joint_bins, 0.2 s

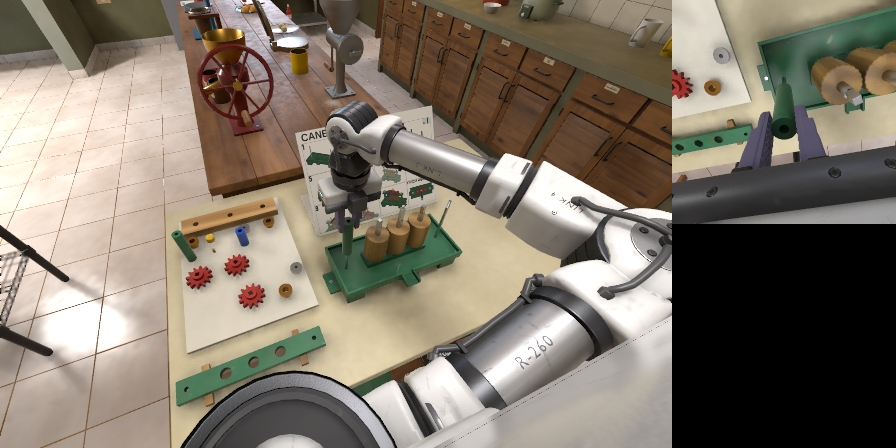R joints 89 101 -85 119 -78 89 29, 609 -205 219, 0 0 -100, 0 -100 0, 23. Torso joints 671. Base. Head -22 49. Camera 243 -29 680, 61 -25 -75, -37 -93 0

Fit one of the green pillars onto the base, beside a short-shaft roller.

127 121 115 130 116 120 129 0 128 128 128 128 128 128
